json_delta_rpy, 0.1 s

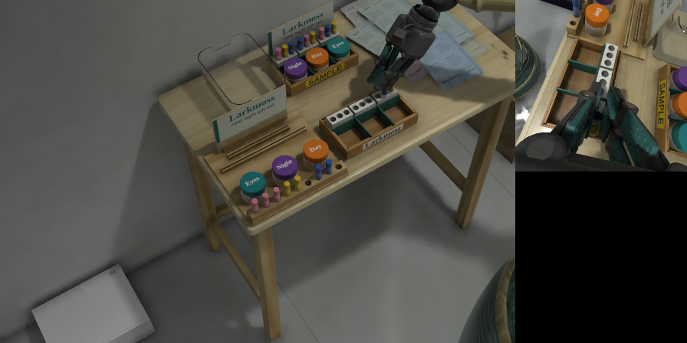R 775 -58 102, -10 56 -82, 99 17 0, 12. Camera -190 521 1324, 56 -16 -81, -35 -93 -6

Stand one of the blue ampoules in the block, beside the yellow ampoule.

{"arm": {"position": {"x": -0.2, "y": -0.1, "z": -0.3}, "rotation": {"roll": 0.1, "pitch": 0.2, "yaw": 0.0}, "grip": 0.20}}
